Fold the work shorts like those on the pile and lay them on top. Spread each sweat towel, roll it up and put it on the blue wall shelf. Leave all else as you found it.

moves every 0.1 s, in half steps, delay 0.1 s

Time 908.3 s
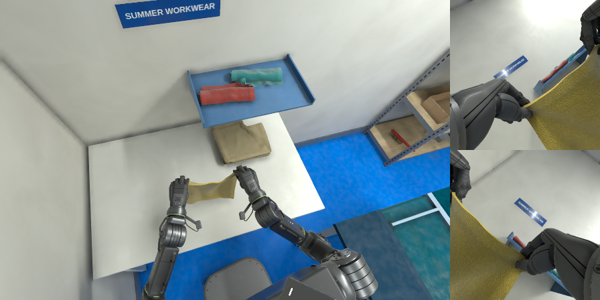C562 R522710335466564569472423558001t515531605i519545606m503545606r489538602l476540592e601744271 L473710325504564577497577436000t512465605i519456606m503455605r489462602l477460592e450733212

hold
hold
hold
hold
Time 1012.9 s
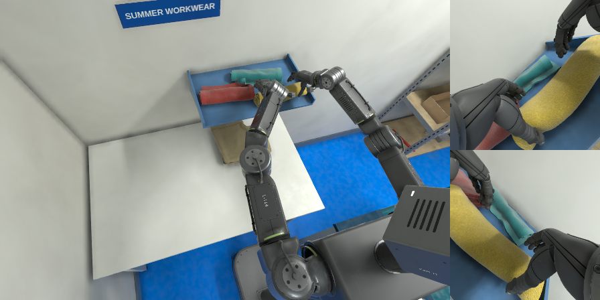C562 R589696435485598511455483588074t513496604i518583605m503583605r490583602l476583588e649672349 L553696422503598517516517403075t513505605i518417605m503418605r489417602l477418589e530659320

R500462494508500503500 L497460492510500501500
R499464492510500505500l500501500 L499462492512500501500
R501464492513500507500 L499464490514500503500
R501466490515500507500e520500499 L499468488514500503500
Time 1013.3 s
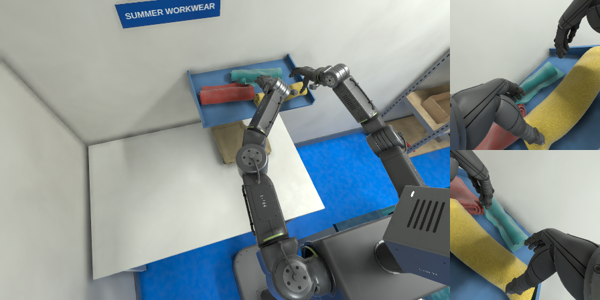C562 R589689435482597515455478587075t513496604i518583605m503583605r490583602l477582589e652671349 L553689422502597523516522404075t513505605i518417605m503417605r489416602l477417589e526657319

R501468488515500507500e522502496 L501470488516500503500
R503472488515500507500e520502499 L501472488516500501500
R501476488513500507500 L501476488514500501500
R501482490 L501482488510500501500
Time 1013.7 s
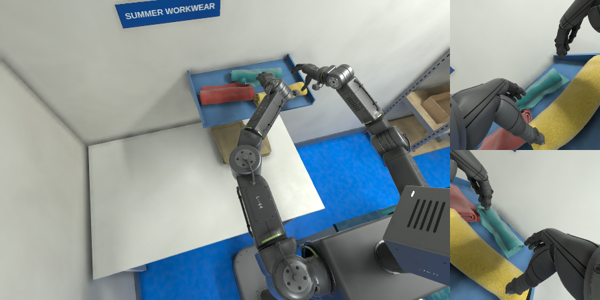C562 R590684434478595523456469585075t513496604i518583605m503583605r490583602l477582589e656672348 L553684421500595531516531406075t513505605i518417605m503417605r489416602l477417589e521656318

R499488492506500504500 L499488492
hold
hold
hold
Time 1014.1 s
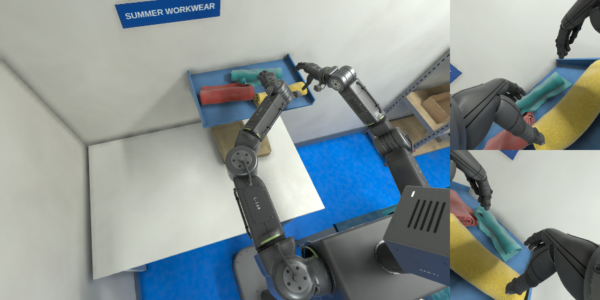C562 R590683433477594527457466583075t513496604i518583605m503583605r490583602l477582589e658673348 L553683421500594534516534407075t513505605i518417605m503417605r489416602l477417589e520656317

hold
L500498494
B502503499
B508510497
B516521495
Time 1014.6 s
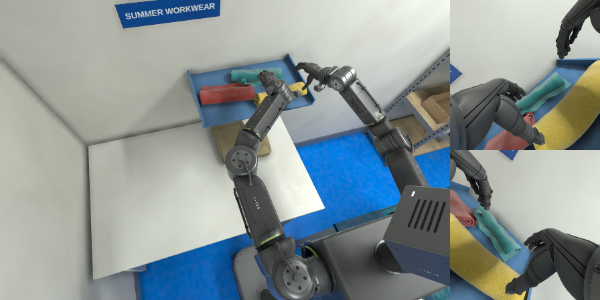C562 R590682434476593527457465584075t513496604i518583605m503583605r490583602l477582589e656673349 L553682421500594535515534407075t513505605i518417605m503417605r489416602l477417589e518656318

B525531493
B531539491
B535545489
B537548488
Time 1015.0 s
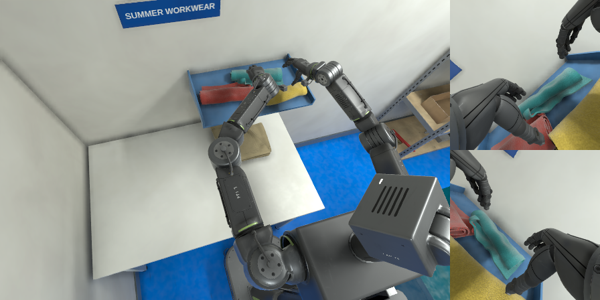C562 R574683442478594527460466585075t513496604i518583605m503583605r490583602l477582589e639672355 L537683431501594534513534407075t513505605i518417605m503417605r489416602l477417589e501657328

B537547488
B535543489
B530537491
B523530493
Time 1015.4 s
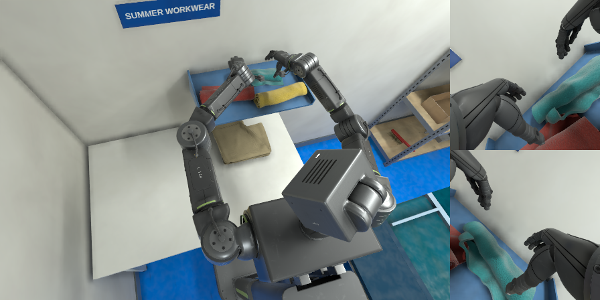C562 R557683452479594528462466586075t513496604i518583605m503583605r490583602l477582589e621673363 L521683442502594534510534406075t513505605i518417605m503417605r489416602l477417589e481656341

B515520495
B507509497
hold
hold
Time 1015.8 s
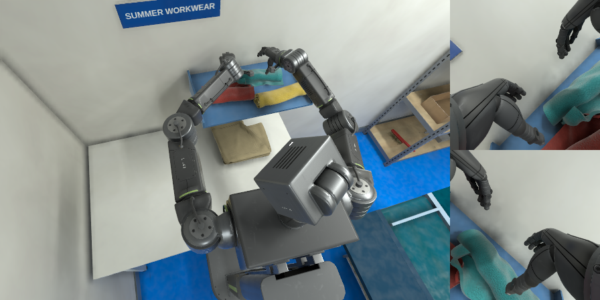C562 R553683455479594528463466586075t513496604i518583605m503583605r490583602l477582589e616673365 L516683445503594534509534406075t513505605i518417605m503417605r489416602l477417589e475656344

hold
hold
hold
hold
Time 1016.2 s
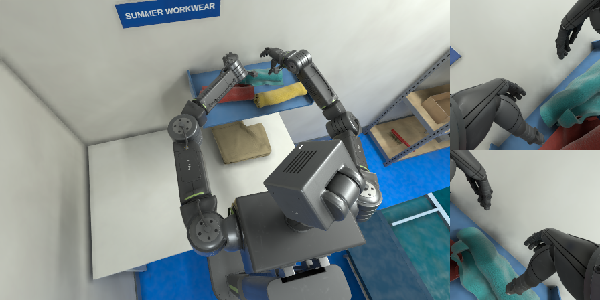C562 R554683455479594528463466586075t513496604i518583605m503583605r490583602l477582589e615673365 L517683445502594534509534406075t513505605i518417605m503417605r489416602l477417589e476656344

hold
hold
hold
hold
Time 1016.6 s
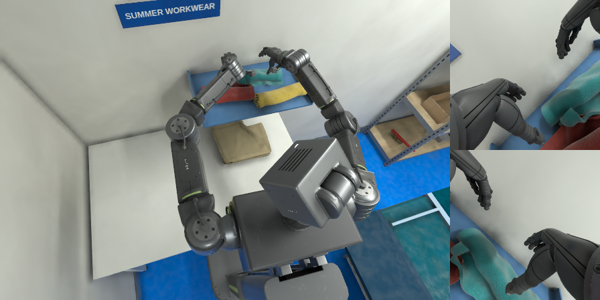C562 R554683455479593528463465586075t513496604i518583605m503583605r490583602l477582589e616673365 L517683445502594534509534406075t513505605i518417605m503417605r489416602l477417589e475656344

hold
hold
R491498489t500502500i500497500m500498500r500498500l500498501 L491500489t500499500i500501500m500502500r500501500l500501501
R486498479t500508500i500491500m500492500r500493500l500493503 L485498481t500493500i500507500m500508500r500507500l500506503
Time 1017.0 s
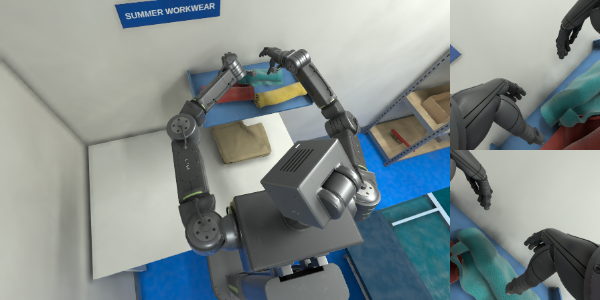C562 R554683455479594528463466586074t513496604i518582605m503582605r490583602l477582589e616673365 L517683445502594534509534406074t513504605i518417606m503418605r489417602l477418589e475656344

R479498465500502500500t500512500i500487500m500487500r500488500l500489503 L476498470t500488500i500511500m500512500r500512500l500510503
R473500458t500512500i500488500m500488500r500488500l500489502 L467500460t500489500i500511500m500512500r500512500l500509502
R466500452498502500500t500505500i500494500m500495500r500495500l500496500 L465502454t500490500i500510500m500505500r500506500l500507501
R464502450498502498500t500504500i500496500m500496500r500495500l500498500 L462504453498500500500t500496500i500504500m500504500r500505500l500504500
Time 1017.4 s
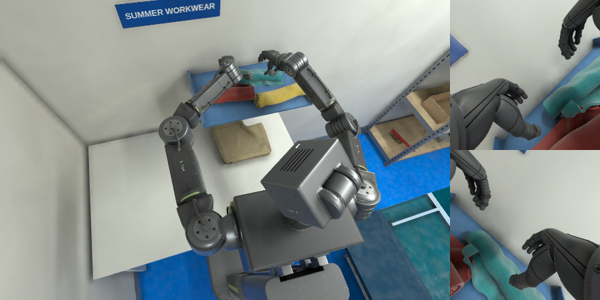C562 R550683449479594528464466587048t513508605i518568605m503569605r490570602l477570592e617675364 L513683439502594535509534406049t513492605i518430606m503431605r489429602l477429592e467658341

R464504448498504498500t500502500m500499500l500499500 L462504453t500497500i500503500m500503500
R466506448t500511499i500494500m500497500 L462506453m500501500
R468506448t500501500i500499500m500500501 L464506452498500500500t500489499i500507499m500503500
R470506448498502500500t500509499i500496500m500496500 L466508452t500498500i500502500m500501500
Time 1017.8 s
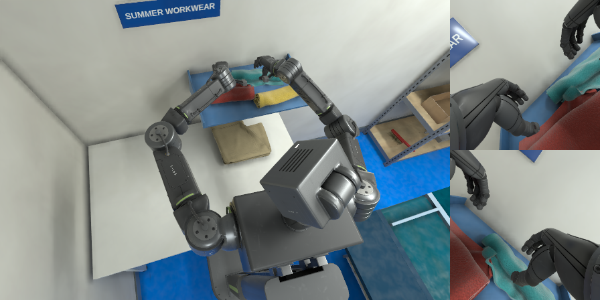C562 R545684441480594528466467588038t513515604i518564605m503567605r490567602l477569592e617677363 L506684432502594534509534406041t513487605i518434605m503433605r489432602l477431592e458659337

R470506448498502500500t500497500i500503500m500499500 L466508452t500501500i500499500
R472508448498504500500 L466510452498500500500e456504471
R472510448496504500500i500503500m500501500 L466510452496500500500e458500471
R472512448 L468512452496500498500e460500471
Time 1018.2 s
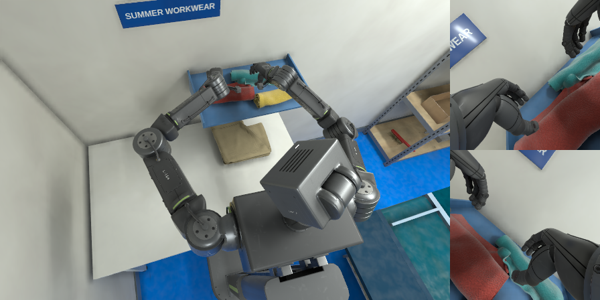C562 R540686433481594527467468589041t513513604i518567605m503566605r490567602l477569592e616680362 L501686425502594533509533406041t513488605i518434605m503434605r489432602l477431592e450660332

R472514450496502500500 L470514452494500498500
R476518450494502500500 L473518454
R481526455492502501500 L479526457494500500500
R487532461492502499500e502504498 L483534465492500501500
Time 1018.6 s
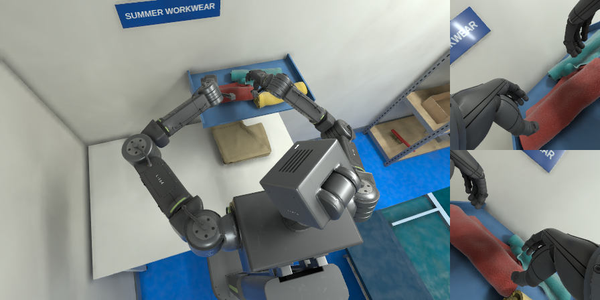C562 R536689425481595525469470590042t513512604i518567605m503566605r490567602l477569592e615682362 L496689417503595531509530405042t513488605i518434605m503434605r489432602l477431592e444661327

R494534472494502498500e506496500 L490534475492500499500
R499530482494502498500e508490501 L497530484492500499500
R501520490 L499520490
hold
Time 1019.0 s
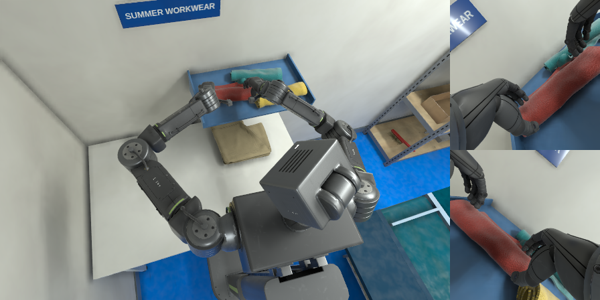C562 R535694421482596522470474592042t513512604i518567605m503566605r490567602l477569592e617682361 L495694414503596527509526404042t513488605i518434605m503434605r489432602l477431592e442663325

hold
hold
L502498498
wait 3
R504498498 L502498500
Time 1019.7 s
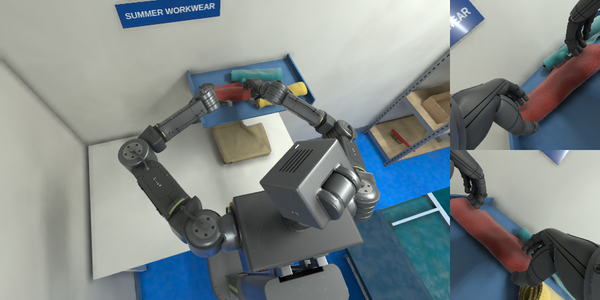C562 R535694421482596521470474592042t513512604i518567605m503566605r490567602l477569592e617682361 L495695414503596526509526404042t513488605i518434605m503434605r489432602l477431592e442663325

L504498502
hold
hold
hold
hold
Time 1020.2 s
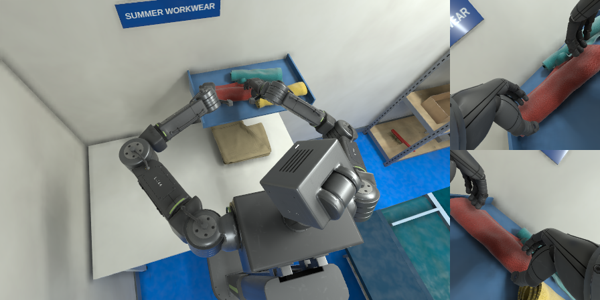C562 R535694421482596521470474592042t513512604i518567605m503566605r490567602l477569592e617682361 L496694415503596526509526404042t513488605i518434605m503434605r489432602l477431592e443663326

R500504498 L500504496
R500508498498500498500 L500508496498500500500
R500514498496500498500 L500514496496500500500
R500520498496500498500 L500520496496500500500
R498524498496500498500 L502524496494500500500
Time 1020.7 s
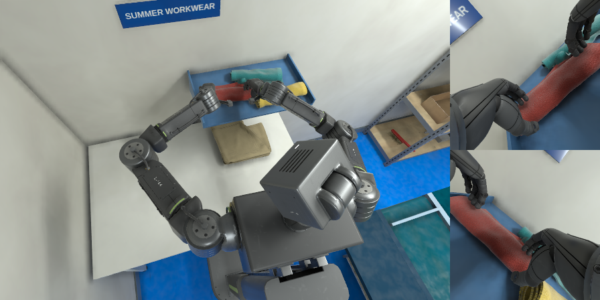C562 R535696421482596520470476592042t513512604i518567605m503566605r490567602l477569592e617682361 L495696414503597525509524403042t513488605i518434605m503434605r489432602l477431592e443664326

R498524496496500498500 L502524496
R498520496496500498500 L502520496496500498500
R500516496496500498500 L502516496496500498500
hold
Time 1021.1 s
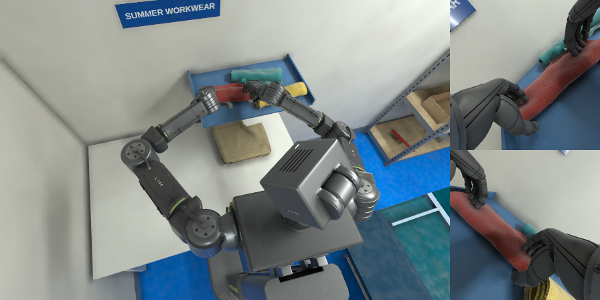C562 R535700421483597518469478593042t513512604i518567605m503566605r490567602l477569592e616683361 L495700414503597522509522403042t513488605i518433605m503433605r489432602l477431592e443665326

hold
hold
Rr499500500 Lr500501500
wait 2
R498500504t500505500i500495500m500495500r500495500l500496500 L500500504t500495500i500505500m500505500r500505500l500505500
R499500508 L501498508
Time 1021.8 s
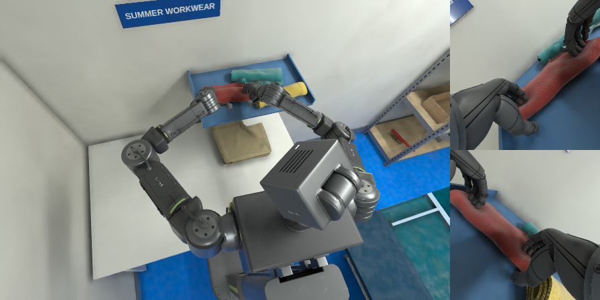C562 R535701421484597517469479593041t513513604i517566605m503566605r489567602l477568592e616684361 L495701414504598521509521403041t513487605i518434605m503434605r489433602l477432592e444665326

R497500510t500505500i500495500m500495500r500495500l500496500 L501498510t500495500i500505500m500505500r500505500l500505500
R497500508t500504500i500495500m500495500r500495500l500496500 L501498508t500496500i500505500m500505500r500505500l500505500
R498498506t500504500i500495500m500495500r500495500l500496500 L501498508t500496500i500506500m500505500r500505500l500505500
R498498506i500496500m500495500r500495500l500496500 L501498508t500496500i500506500m500505500r500505500l500505500
